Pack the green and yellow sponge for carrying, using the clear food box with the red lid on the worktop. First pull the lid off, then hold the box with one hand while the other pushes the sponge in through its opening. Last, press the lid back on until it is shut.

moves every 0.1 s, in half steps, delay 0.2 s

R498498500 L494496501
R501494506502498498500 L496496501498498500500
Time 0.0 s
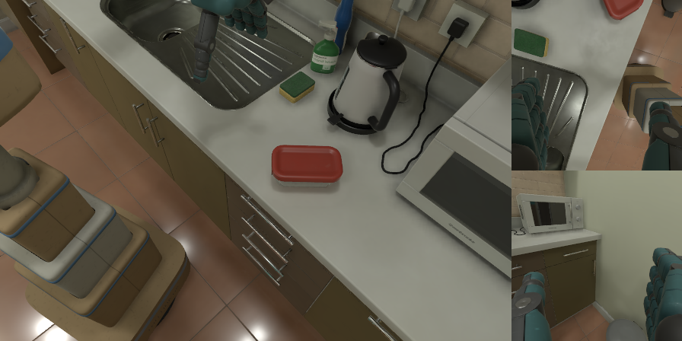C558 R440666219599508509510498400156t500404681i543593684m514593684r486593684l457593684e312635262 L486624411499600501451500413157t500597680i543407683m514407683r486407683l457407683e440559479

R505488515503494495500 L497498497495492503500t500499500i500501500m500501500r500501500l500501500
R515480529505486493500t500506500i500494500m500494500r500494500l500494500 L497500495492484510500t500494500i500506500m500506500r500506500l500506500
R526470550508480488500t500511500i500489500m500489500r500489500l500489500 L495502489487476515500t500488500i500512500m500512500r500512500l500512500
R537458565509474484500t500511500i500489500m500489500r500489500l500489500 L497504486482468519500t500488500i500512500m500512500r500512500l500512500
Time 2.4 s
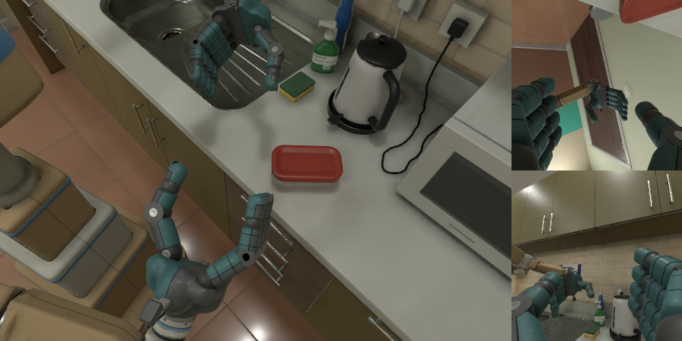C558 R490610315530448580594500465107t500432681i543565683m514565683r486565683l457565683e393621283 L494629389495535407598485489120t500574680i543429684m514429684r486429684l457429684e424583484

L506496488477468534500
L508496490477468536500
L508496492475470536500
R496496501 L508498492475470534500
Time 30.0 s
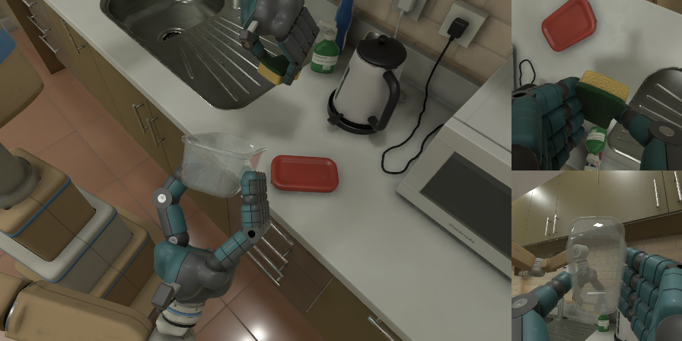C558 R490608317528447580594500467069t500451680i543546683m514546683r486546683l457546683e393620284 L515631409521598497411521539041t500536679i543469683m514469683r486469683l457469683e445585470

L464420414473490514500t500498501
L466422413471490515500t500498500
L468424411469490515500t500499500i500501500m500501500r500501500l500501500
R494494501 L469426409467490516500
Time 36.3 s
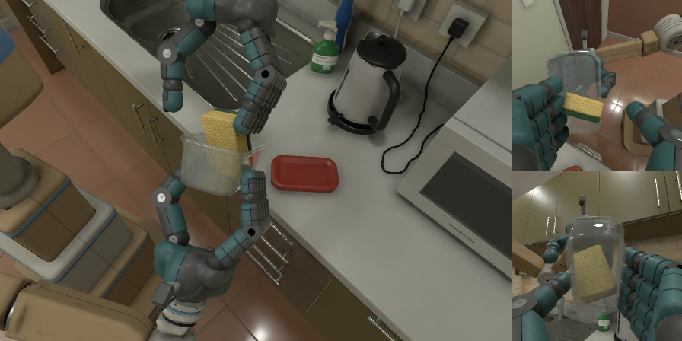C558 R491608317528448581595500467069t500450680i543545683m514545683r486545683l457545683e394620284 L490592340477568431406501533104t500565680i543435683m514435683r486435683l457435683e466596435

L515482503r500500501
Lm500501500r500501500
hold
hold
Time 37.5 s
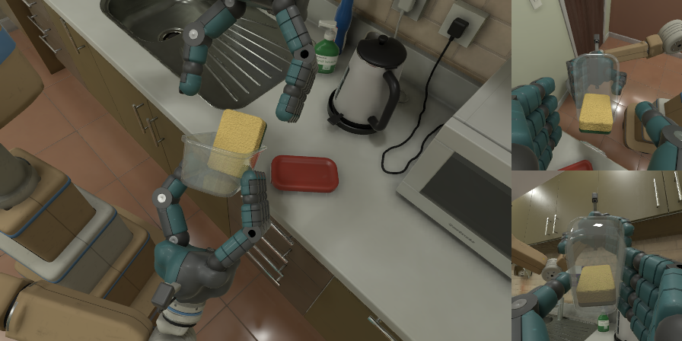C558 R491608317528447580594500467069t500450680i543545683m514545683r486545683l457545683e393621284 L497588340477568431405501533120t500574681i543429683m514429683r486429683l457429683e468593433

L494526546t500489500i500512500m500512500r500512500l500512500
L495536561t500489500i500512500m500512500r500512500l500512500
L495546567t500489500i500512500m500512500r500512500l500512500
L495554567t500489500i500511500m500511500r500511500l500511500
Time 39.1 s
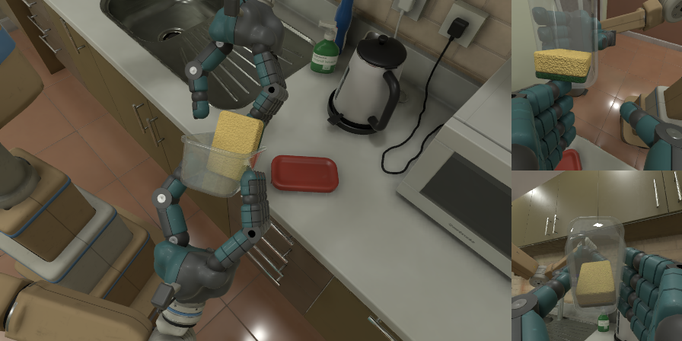C558 R491608317528447580594500467069t500450680i543545683m514545683r486545683l457545683e393620284 L490613353476569431406500534071t500550680i543453683m514453683r486453683l457453683e452601452

L484464467
L485466469
L485468471
L486470473
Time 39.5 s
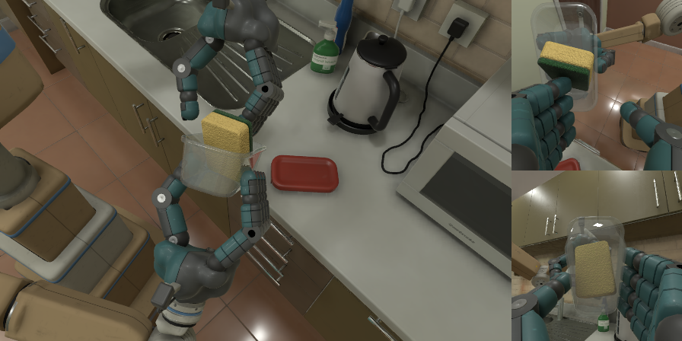C558 R491608317528447580594500467069t500450680i543545683m514545683r486545683l457545683e393621284 L488606346476569431406500533071t500550680i543453683m514453683r486453683l457453683e457602445

L487476478
L491484486
L494490493
hold
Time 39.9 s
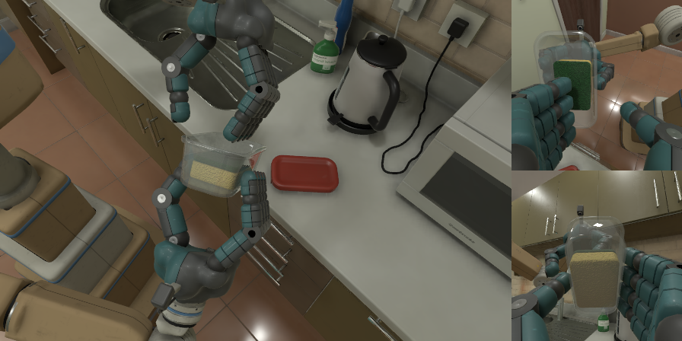C558 R491608317528447580594500467069t500450680i543545683m514545683r486545683l457545683e393620284 L486601340476569431406500533071t500550680i543453683m514453683r486453683l457453683e460602439

hold
hold
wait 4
L497492507
L501484514t500503500i500497500m500497500r500497500l500497500
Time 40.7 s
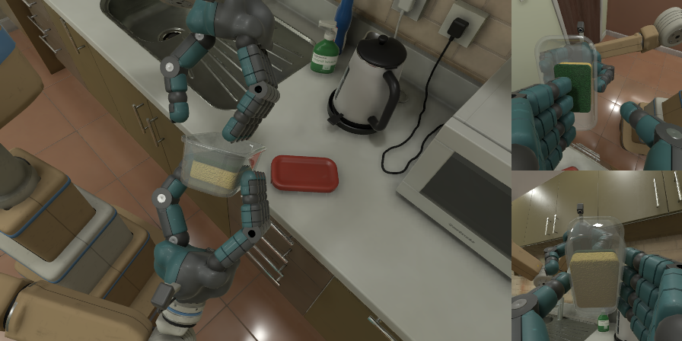C558 R491608317528447580594500467069t500450680i543545683m514545683r486545683l457545683e393621284 L486601340476568431406500533071t500550680i543453683m514453683r486453683l457453683e460602438

L508478527502498500500t500509500i500492500m500492500r500492500l500492500
L517478537504494499500t500514500i500487500m500487500r500487500l500487500
L529492547510486500500t500518500i500483500m500483500r500483500l500483500
L539514553518476500500t500518500i500484500m500484500r500484500l500484500
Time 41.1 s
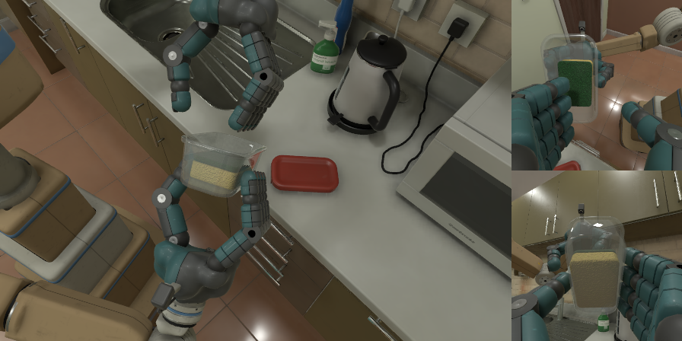C558 R491608317528447580594500467069t500450680i543545683m514545683r486545683l457545683e393621284 L488598344477569432405500532080t500554680i543448684m514448684r486448684l457448684e461598442

L545544553525468501500i500489500m500489500r500489500l500489500
L546568551527464500500
L547582543525460501500
L545584535522454499500
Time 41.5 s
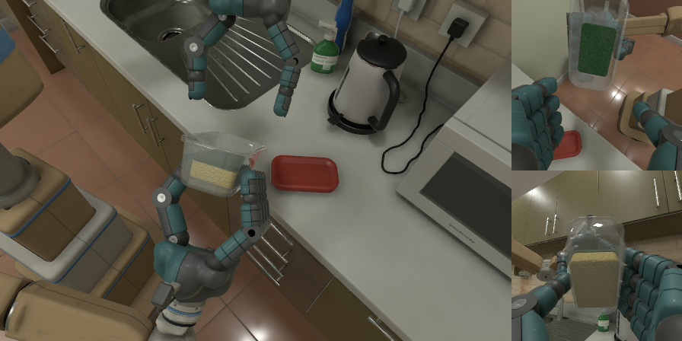C558 R490608317528447580594500467069t500450680i543545683m514545683r486545683l457545683e393620284 L497605356490579439401496512114t500571681i543431684m514431684r486431684l457431684e459592450

L543582525516448500500
L540576515513446501500
L537572510509442504500
L534568505505438505500
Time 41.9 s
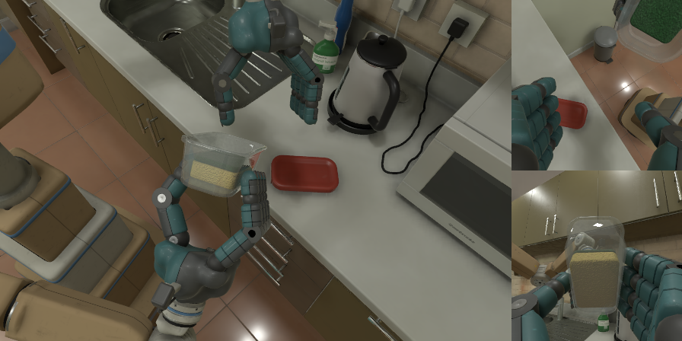C558 R491608317528447580594500467069t500450680i543545683m514545683r486545683l457545683e393620284 L508624364508587452403496476118t500573680i543430684m514430684r486430684l457430684e454600451

L532564505501438506500
L530562507501438506500
L529562510501438504500
L529562510499438504500
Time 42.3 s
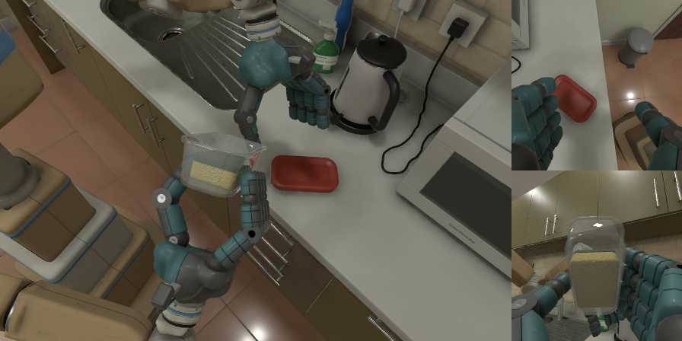C558 R491608317528447580594500467069t500450680i543545683m514545683r486545683l457545683e393621284 L517639366524590463424493435118t500573680i543430684m514430684r486430684l457430684e448613444

L528564514499438504500
L526564517498440502500
L524562515498444500500
L519552512500454500500
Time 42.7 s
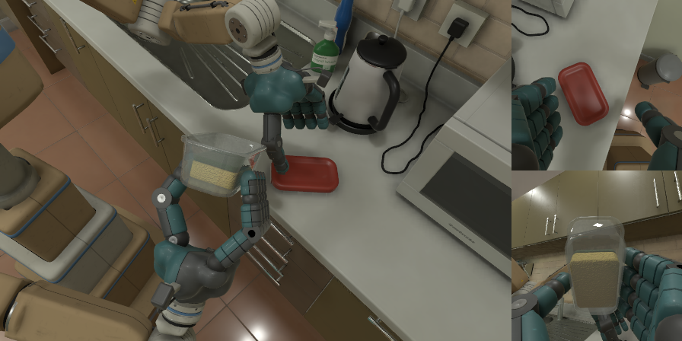C558 R491608317528447580594500467069t500450680i543545683m514545683r486545683l457545683e393621284 L524654370535591477463491408118t500573680i543430684m514430684r486430684l457430684e442623434

L512536508500466500500
L507520503500478498500
hold
L496498499
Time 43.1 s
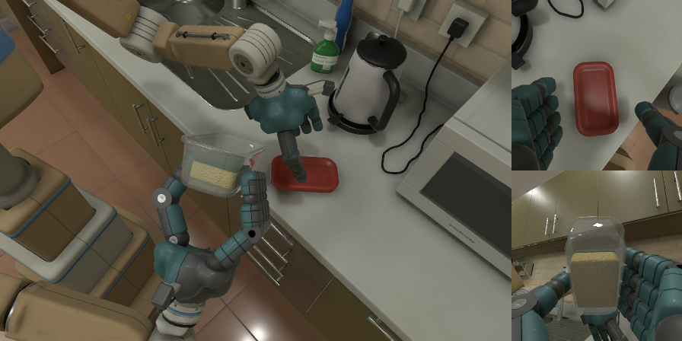C558 R491608317528447580594500467069t500450680i543545683m514545683r486545683l457545683e393621284 L528665374540591489493491401118t500573680i543430684m514430684r486430684l457430684e438629426

L496496499
hold
hold
hold
L498496498
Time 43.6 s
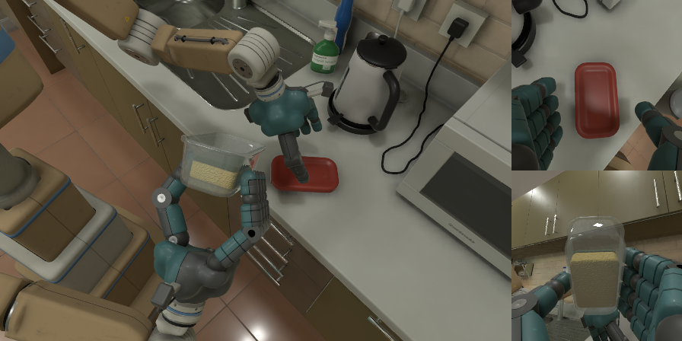C558 R491608317528447580594500467069t500450680i543545683m514545683r486545683l457545683e393620284 L529666374541591490495491401118t500573680i543430684m514430684r486430684l457430684e437630425

L500494498
hold
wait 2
L498500498501498506500
L502506498503498512500t500498500i500502500m500502500r500502500l500502500
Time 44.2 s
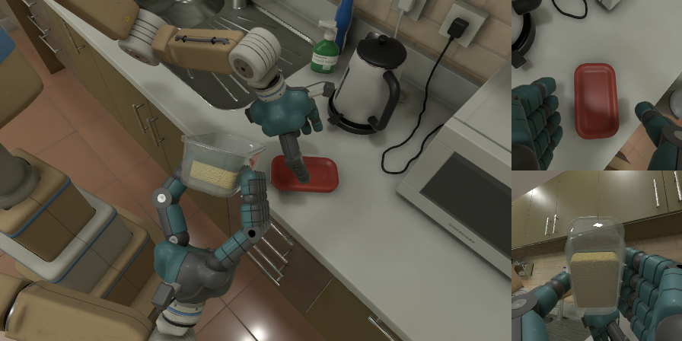C558 R491608317528447580594500467069t500450680i543545683m514545683r486545683l457545683e393620284 L529666373541591490495491401118t500573680i543430684m514430684r486430684l457430684e437630425

L509514494504500520500t500497500i500501500m500501500r500501500l500501500
L513522493509502529500t500499500i500501500m500501500r500501500l500501500
L515528493510502537500t500496500i500501500m500501500r500501500l500501500
L515532493509500539500t500499500
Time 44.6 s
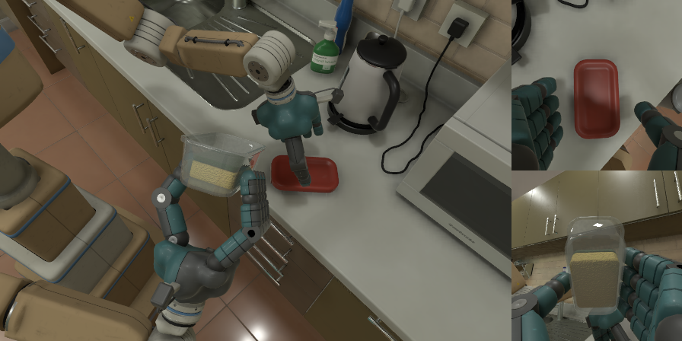C558 R491608317528447580594500467069t500450680i543545683m514545683r486545683l457545683e393620284 L531670373526596493497494400116t500572680i543431684m514431684r486431684l457431684e445626419

L512534491508500535500
L506536492508500527500t500501500
L502536498505500515500
L498532500502500508500
